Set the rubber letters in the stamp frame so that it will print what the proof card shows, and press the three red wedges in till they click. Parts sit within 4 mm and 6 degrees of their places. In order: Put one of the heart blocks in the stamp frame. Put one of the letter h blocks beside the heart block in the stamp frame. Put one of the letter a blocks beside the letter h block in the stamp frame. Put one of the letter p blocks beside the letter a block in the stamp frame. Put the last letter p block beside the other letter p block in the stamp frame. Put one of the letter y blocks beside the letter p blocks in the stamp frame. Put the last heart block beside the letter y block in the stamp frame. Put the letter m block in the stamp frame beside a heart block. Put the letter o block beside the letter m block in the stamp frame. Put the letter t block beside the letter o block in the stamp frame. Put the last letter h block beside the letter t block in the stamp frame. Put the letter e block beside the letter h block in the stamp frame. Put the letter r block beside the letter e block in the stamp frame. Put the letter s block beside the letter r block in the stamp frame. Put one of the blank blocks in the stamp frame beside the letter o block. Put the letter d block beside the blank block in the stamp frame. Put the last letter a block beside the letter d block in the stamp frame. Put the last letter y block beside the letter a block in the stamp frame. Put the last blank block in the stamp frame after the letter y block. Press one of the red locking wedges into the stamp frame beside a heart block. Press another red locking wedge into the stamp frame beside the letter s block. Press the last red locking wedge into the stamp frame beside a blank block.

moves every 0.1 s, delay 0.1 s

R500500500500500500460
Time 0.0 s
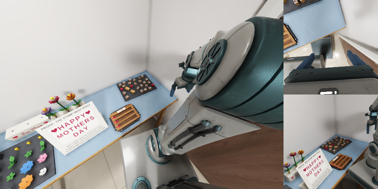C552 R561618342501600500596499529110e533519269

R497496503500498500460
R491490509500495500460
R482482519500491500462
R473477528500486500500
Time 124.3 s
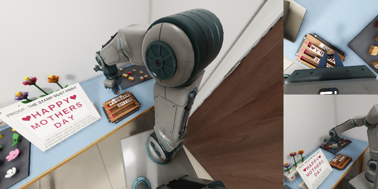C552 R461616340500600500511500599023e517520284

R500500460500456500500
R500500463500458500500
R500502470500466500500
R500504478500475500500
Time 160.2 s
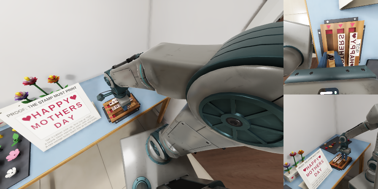C552 R475623319500600500443500582023e528519266

R500502500
hold
hold
R501502501
R501505501
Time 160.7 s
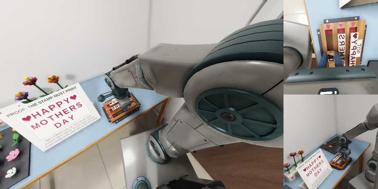C552 R475624319500600500443500582023e528519266

R501508501
R501509500
R501509500
R502507501
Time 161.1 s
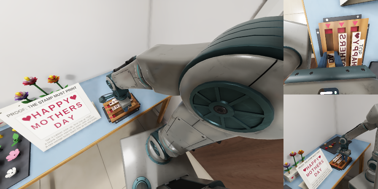C552 R476627320500600500443500582023e527519268

hold
hold
R500500500
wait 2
R500500500500500500510
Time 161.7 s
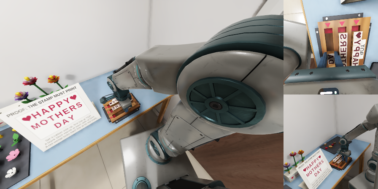C552 R476628320500600500443500582023e527519269

R500500500500500500509
hold
hold
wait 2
R500493500
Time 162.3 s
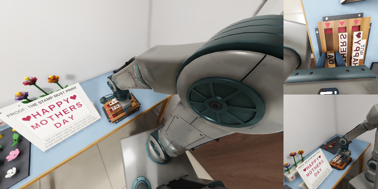C552 R476628320500600500443500582032e527519269

R500486501500501500500
R499479508500504500500
R497477517499508500500
R493482532499514501500
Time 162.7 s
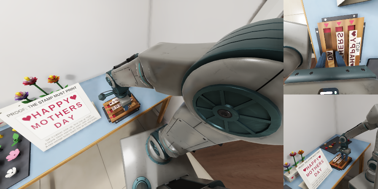C552 R475621323500600500448500585032e528519267

R491489544499519501500
R489496555499524501500
R488499561500527502500
R488500564500528502500
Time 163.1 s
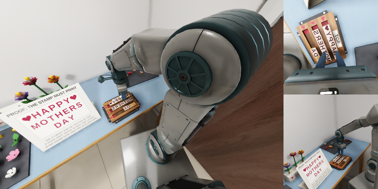C552 R471618343498600499476500597032e520519282

R488500564500528502500
R487500564500528502500
R487500564501529502500
R487500565501529502500
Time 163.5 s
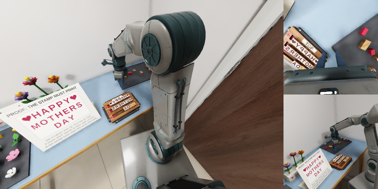C552 R466618369495600500516501599032e513524301

R487500564501528502500
R487501565502528502500
R487500564502528502500
R488500563502528502500
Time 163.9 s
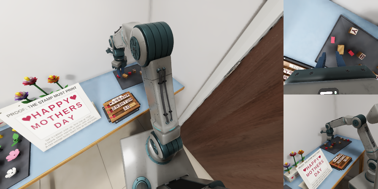C552 R461618395493600504553500585032e505533319

R489501560502527502500
R490504548501522501500
R492507535501515501500
R495509521501509501500
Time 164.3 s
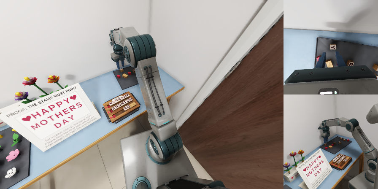C552 R457619415494600507576500565032e498546332

R498509510
R499507503501501500500
R500504500
R500502500
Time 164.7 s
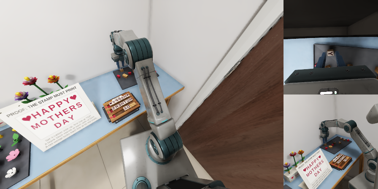C552 R457622418494599508579500562032e497548334

hold
hold
R500505499
R500510498
R500514498
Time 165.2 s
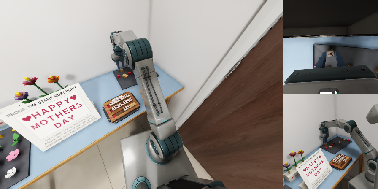C552 R457624417494599508579500562032e497548334

R500513499
R500510499
R500506499
R500502500
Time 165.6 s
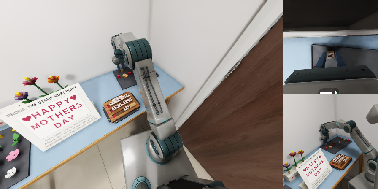C552 R457629417494599508579500562032e496548335

hold
R500500500500500500468
hold
hold
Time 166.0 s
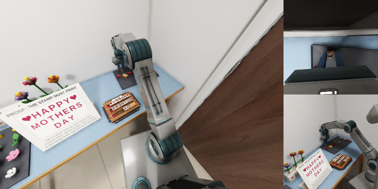C552 R457629417494599508579500562023e496548335

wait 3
R500493501
R500486500
R500479500
R501476498
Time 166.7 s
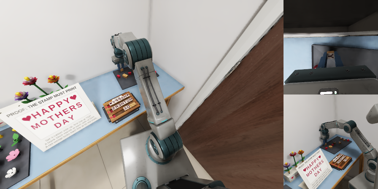C552 R457625417494599508579500562023e497547334

R501476492500497500500
R503479483500493500500
R505488468500486500500
R506495455500481500500
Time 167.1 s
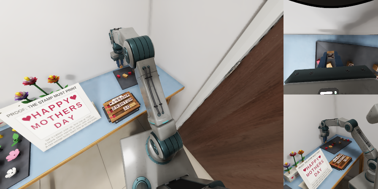C552 R457616413493599508574500567023e500541328

R508499443500476500500
R508499437500473500500
R509499434499471500500
R509499434499471500500
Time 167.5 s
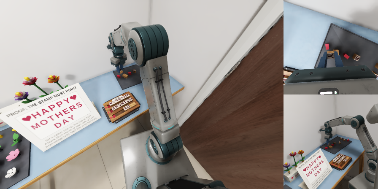C552 R460616390491599506547499588023e508529311

R509500434499472500500
R509500434500472500500
R509499433500472500500
R510499434499472500500
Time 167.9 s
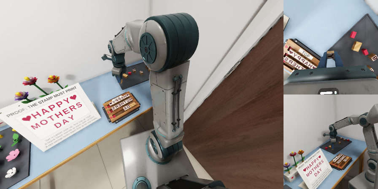C552 R464616363489599502509499600023e517521293

R510499434499472499500
R510500435499471499500
R509500435499472500500
R509500439499474500500
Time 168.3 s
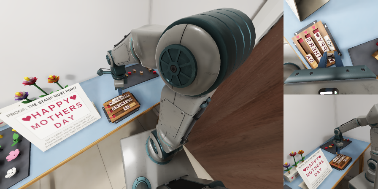C552 R468616336490599497470499595023e524519274

R507501450499479500500
R505503464499484500500
R502508480499491500500
R500512490500495500500
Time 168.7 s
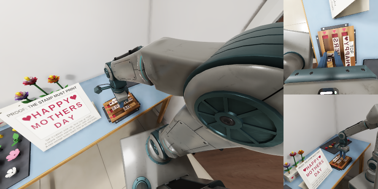C552 R471617318491599494445500584023e529519263

R500514497
R500513499
R500509500
R500505500
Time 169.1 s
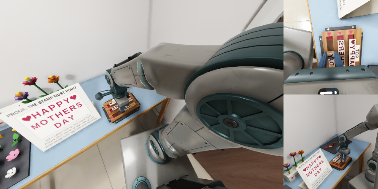C552 R471623316492599494443500582023e528519265

hold
hold
hold
R502501502
R503501503
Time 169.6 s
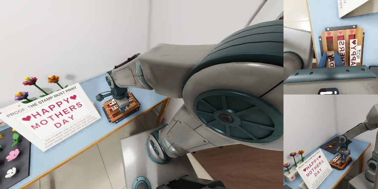C552 R471623316491599494443500582023e528519266

R504501503
R503501502
R503504501
R503508502
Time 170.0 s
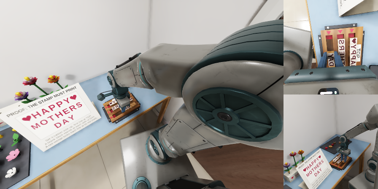C552 R472624317491599494443500582023e528519266

R503509502
R503507502
R503505502
hold
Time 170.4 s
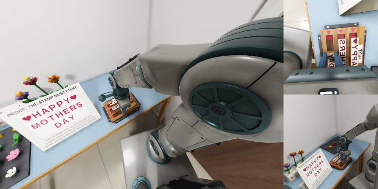C552 R472626317491599494443500582023e527519268

hold
R503501502
hold
R500500500500500500500
hold
R501500501
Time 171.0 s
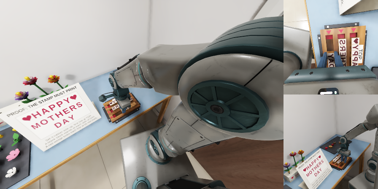C552 R472627317490599494443500582023e527519268

hold
R500500500
hold
hold
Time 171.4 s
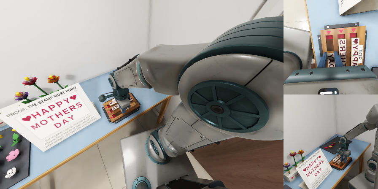C552 R472627317491599494443500582023e527519267

hold
R500500500500500500510
R500500500500500500509
hold
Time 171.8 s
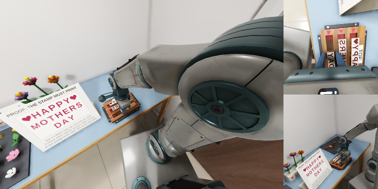C552 R472627317491599494443500582032e527519267

hold
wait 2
R502494502
R504488504500501499500
R502480511501504499500
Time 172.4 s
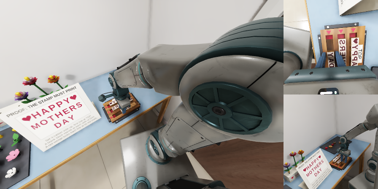C552 R473624318491599494443500582032e528519266

R499477520501508499500
R497481535501514499500
R497490549500520498500
R495497562500526498500
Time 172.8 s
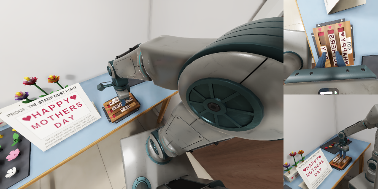C552 R472617331492600496459500591032e525519271

R495499568501529498500
R495500571501530497500
R495500571501530497500
R494501572500530497500
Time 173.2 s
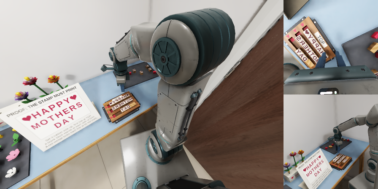C552 R470617358495600499499501600032e517521292

R494501571500530497500
R494501570500529497500
R494501565500527498500
R496506553500523499500
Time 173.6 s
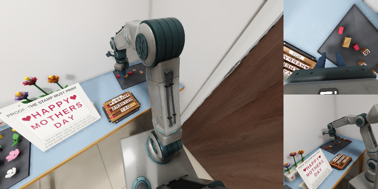C552 R468617386499600500539501592032e509530314

R497512538500517499500
R498514522500510499500
R499511510
R500507503501501500500
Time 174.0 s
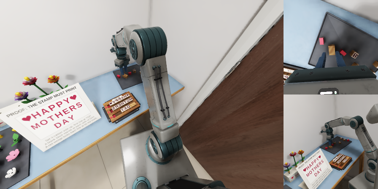C552 R467622397500600499554500584032e505536323

R500504500
hold
hold
hold
R500504501
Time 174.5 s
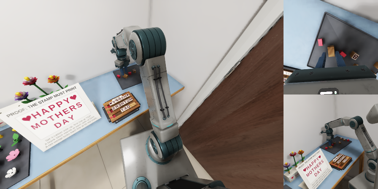C552 R467623397500600500554500584032e505536323

R501509501
R501512501
R501512500
R500509500
